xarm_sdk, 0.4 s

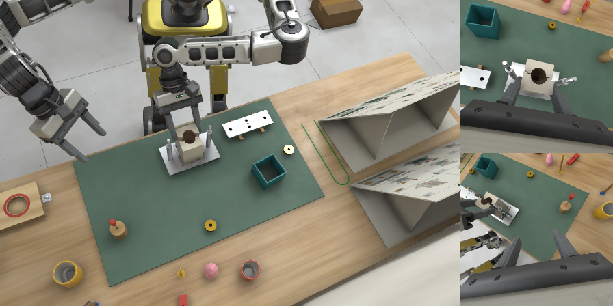R 526 -250 191, 26 46 -85, 87 -50 0, 64. L 455 -34 99, 56 17 -81, 29 -96 1, 56. Base. Camera 949 -64 959, -44 14 -89, 12 99 10
right.set_servo_cartesian([526.4, -249.9, 191.1, -179.9, -31.6, 60.1])
right.set_gripper_position(492)
left.set_servo_cartesian([454.9, -34.0, 99.2, 179.6, -36.0, 17.3])
left.set_gripper_position(430)
base.move(0.0, 0.0, 0.0)

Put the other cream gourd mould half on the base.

right.set_servo_cartesian([526.3, -249.9, 191.1, -179.9, -31.6, 60.1])
left.set_servo_cartesian([457.0, -33.2, 93.8, 179.9, -36.7, 17.1])
left.set_gripper_position(351)
